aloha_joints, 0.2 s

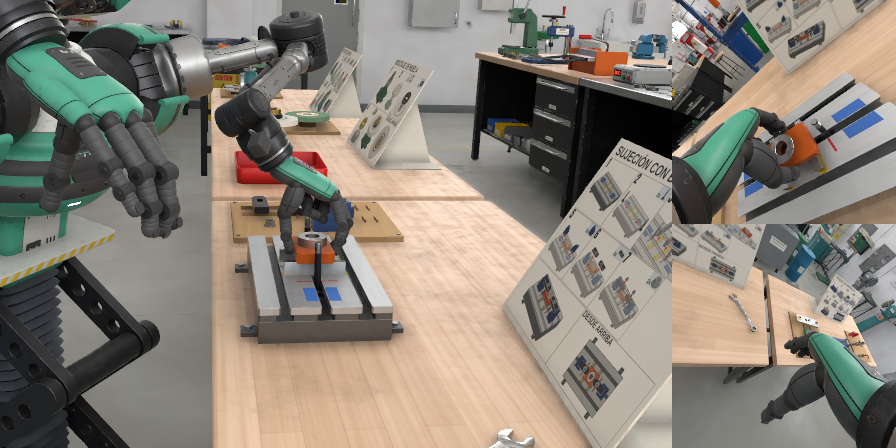R joints 116 89 -76 111 -92 83 -158, 467 -400 258, 0 1 -100, 100 0 0, 96, tips 15 -12 123, 21 106 124, 4 106 125, -13 107 122, -28 104 102. L joints 121 44 -112 133 63 -93 119, 431 132 73, -1 1 -100, -87 -50 0, 51, tips 15 -13 124, 24 -80 126, 6 -79 125, -10 -43 56, -22 -42 51. Torso joints 199. Base. Camera 880 -943 437, -34 90 -27, 93 37 4
[2.111, 0.770, -1.951, 2.327, 1.105, -1.623, 2.074, 0.53, 0.015, -0.013, 0.124, 0.024, -0.080, 0.126, 0.006, -0.079, 0.125, -0.010, -0.043, 0.056, -0.022, -0.042, 0.051, 2.021, 1.561, -1.318, 1.946, -1.612, 1.456, -2.754, 1.00, 0.015, -0.012, 0.123, 0.021, 0.106, 0.124, 0.004, 0.106, 0.125, -0.013, 0.107, 0.122, -0.028, 0.104, 0.102, 0.199, 0.000, 0.000, 0.000]

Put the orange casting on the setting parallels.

[2.111, 0.768, -1.952, 2.327, 1.104, -1.625, 2.076, 0.56, 0.015, -0.011, 0.125, 0.024, -0.082, 0.126, 0.007, -0.082, 0.125, -0.011, -0.042, 0.056, -0.021, -0.041, 0.052, 2.021, 1.561, -1.318, 1.946, -1.612, 1.456, -2.754, 1.00, 0.015, -0.012, 0.123, 0.021, 0.106, 0.124, 0.004, 0.106, 0.125, -0.013, 0.107, 0.122, -0.028, 0.104, 0.102, 0.199, 0.000, 0.000, 0.000]
